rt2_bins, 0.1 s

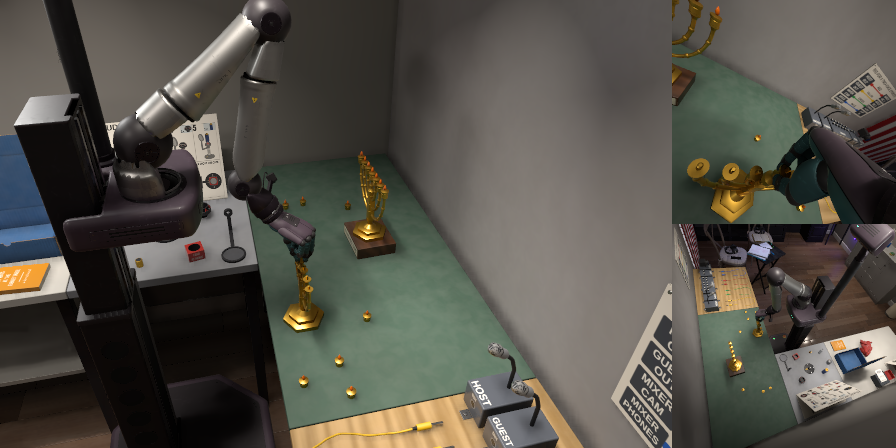R 372 -46 212, 4 -4 -100, 90 -42 5, 0, tips 16 36 124, 16 54 125, 7 45 63, -10 43 56, -22 42 51. Base. Camera 205 -1037 1024, 20 79 -58, 97 -24 0

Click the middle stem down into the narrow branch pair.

0 127 128 127 128 128 128 254 128 128 128 128 128 128 128 128 128 128 128 128 128 128 128 128 128 128
